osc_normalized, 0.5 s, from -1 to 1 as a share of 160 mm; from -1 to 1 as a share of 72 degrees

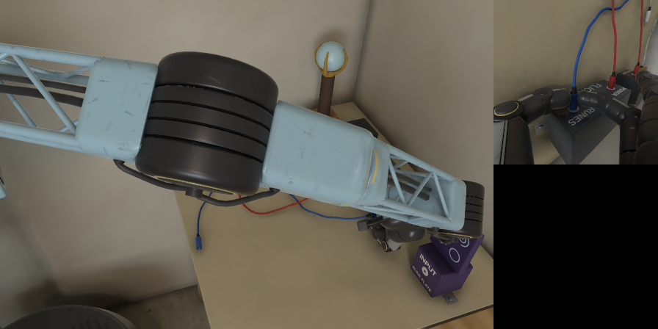R 806 -266 43, 15 64 -75, 18 73 66, 8, tips 0 -19 159, 30 96 176, 0 12 160, -30 95 176. Base. Camera 258 -677 757, 37 65 -67, 86 -50 -1

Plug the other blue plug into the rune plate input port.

[0.000, 0.000, 0.000, 0.000, 0.000, 0.000, 0.71, 0.000, -0.027, 0.000, 0.000, 0.158, -0.106, 0.000, 0.051, 0.001, 0.000, 0.165, -0.106, 0.000, 0.000, 0.000]
